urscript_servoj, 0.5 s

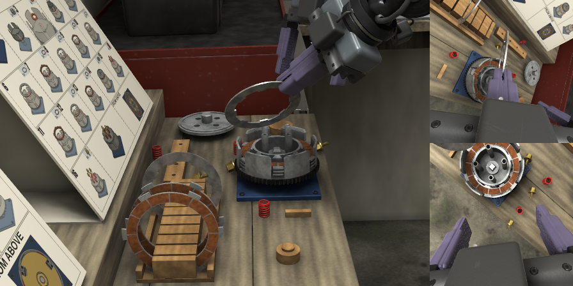R joints -13 -6 3 103 -45 -74 -10, 384 -128 151, 22 26 -94, 77 -64 0, 94. L joints -21 -3 -22 105 4 -39 38, 423 27 187, 67 -31 -68, 22 -78 58, 1. Torso joints 786. Base. Camera 472 873 468, 6 -92 -40, -100 -5 -5
servoj([-0.2224, -0.1071, 0.0603, 1.8031, -0.7818, -1.2933, -0.1812]) # right
rq_move(1) # right
servoj([-0.3636, -0.0606, -0.3777, 1.8282, 0.0726, -0.6816, 0.6577]) # left
rq_move(252) # left
set_torso([0.786])
set_base([0.000, 0.000, 0.0000])

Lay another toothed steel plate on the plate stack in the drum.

servoj([-0.2228, -0.1057, 0.0587, 1.8037, -0.7802, -1.2922, -0.1809]) # right
servoj([-0.4468, -0.1246, -0.3000, 1.6983, -0.0886, -0.2946, 0.9107]) # left
rq_move(254) # left
